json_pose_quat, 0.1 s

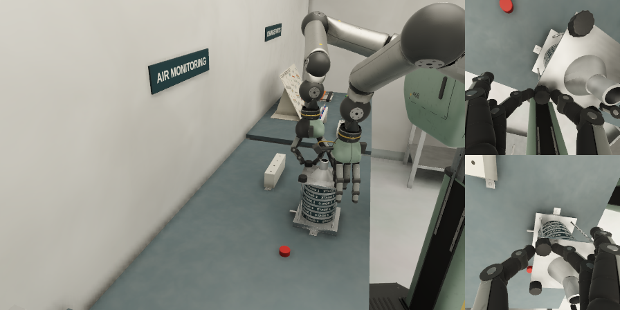R 441 -75 192, -3 8 -100, -98 17 5, 24, tips 0 -20 144, 23 78 145, 0 21 147, -23 79 145. L 384 67 190, 2 -9 -100, -2 -100 9, 24, tips 0 21 145, 23 -79 145, 0 -20 147, -23 -80 144. Base. Camera 721 896 681, -2 -90 -43, -100 3 -1
{"right": {"position": [0.441, -0.075, 0.192], "rotation": [0.015, -0.642, 0.765, 0.043], "gripper": 0.024, "thumb": [0.000, -0.020, 0.144], "index": [0.023, 0.078, 0.145], "middle": [0.000, 0.021, 0.147], "ring": [-0.023, 0.079, 0.145]}, "left": {"position": [0.384, 0.067, 0.190], "rotation": [0.043, 0.999, -0.009, 0.012], "gripper": 0.024, "thumb": [0.000, 0.021, 0.145], "index": [0.023, -0.079, 0.145], "middle": [0.000, -0.020, 0.147], "ring": [-0.023, -0.080, 0.144]}, "base": [0.000, 0.000, 0.000]}

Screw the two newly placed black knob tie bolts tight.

{"right": {"position": [0.441, -0.074, 0.192], "rotation": [0.024, -0.801, 0.598, 0.035], "gripper": 0.026, "thumb": [0.000, -0.022, 0.144], "middle": [0.000, 0.021, 0.146]}, "left": {"position": [0.383, 0.067, 0.190], "rotation": [0.042, 0.974, 0.220, 0.001], "gripper": 0.028, "thumb": [0.000, 0.024, 0.145], "index": [0.023, -0.078, 0.145], "middle": [0.000, -0.022, 0.146], "ring": [-0.023, -0.080, 0.145]}}
